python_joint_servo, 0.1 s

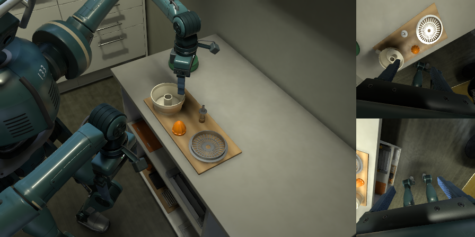R joints 102 22 -84 100 -77 98 -101, 414 -42 243, 0 0 -100, 0 -100 0, 110. L joints -23 125 26 107 121 -79 42, 407 345 256, 0 -1 -100, 23 -97 1, 79. Torso joints 367. Base. Camera 722 -364 933, -28 61 -74, 89 45 2
right.servo_j([1.775, 0.392, -1.467, 1.741, -1.352, 1.715, -1.767])
right.gripper.move(0.110)
left.servo_j([-0.396, 2.187, 0.449, 1.871, 2.111, -1.386, 0.739])
left.gripper.move(0.079)
torso.move(0.367)
base.move(0.000, 0.000, 0.000)

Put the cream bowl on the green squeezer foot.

left.servo_j([-0.285, 2.078, 0.327, 1.963, 2.028, -1.387, 0.884])
left.gripper.move(0.058)
